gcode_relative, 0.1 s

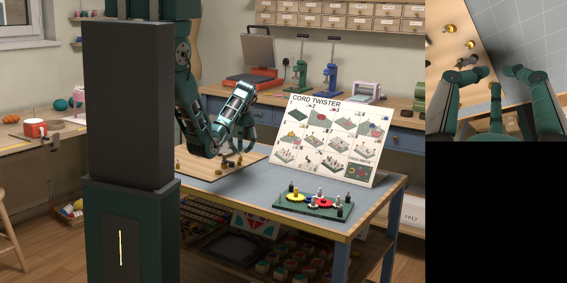R 526 -64 100, 0 0 -100, -90 -44 0, 26, tips 0 -21 152, 19 11 152, -19 11 152. Base. Camera -1104 -643 651, 88 37 -29, 40 -92 2

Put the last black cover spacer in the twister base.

G91 G1 X12.1 Y20.1 Z0.1 A-0.1 B0.1 C2.4 S27.0
